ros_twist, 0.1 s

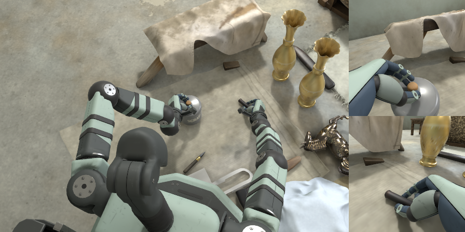R 687 -56 11, 27 66 -70, 93 -38 0, 6, tips 14 27 103, 13 53 104, 5 37 54, -8 35 49. L 578 157 112, 56 -35 -75, -64 -76 -11, 19, tips 13 -22 105, 20 -54 105, 5 -54 105, -8 -34 56. Camera -78 -193 1353, 41 27 -87, 35 -93 -12

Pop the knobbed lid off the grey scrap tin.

right_twist: {linear: {x: 0.000, y: 0.000, z: 0.000}, angular: {x: 0.00, y: 0.00, z: 0.00}}
right_gripper: {position: 0.000}
right_thumb: {thumb_x: 0.000, thumb_y: 0.000, thumb_z: 0.000}
right_index: {index_x: 0.000, index_y: 0.000, index_z: 0.000}
right_middle: {middle_x: 0.000, middle_y: 0.000, middle_z: 0.000}
right_ring: {ring_x: 0.000, ring_y: 0.000, ring_z: 0.000}
left_twist: {linear: {x: 0.000, y: 0.000, z: 0.000}, angular: {x: 0.00, y: 0.00, z: 0.00}}
left_gripper: {position: 0.015}
left_thumb: {thumb_x: 0.000, thumb_y: 0.000, thumb_z: 0.000}
left_index: {index_x: 0.000, index_y: 0.017, index_z: 0.000}
left_middle: {middle_x: 0.000, middle_y: 0.017, middle_z: 0.000}
left_ring: {ring_x: 0.000, ring_y: 0.000, ring_z: 0.000}
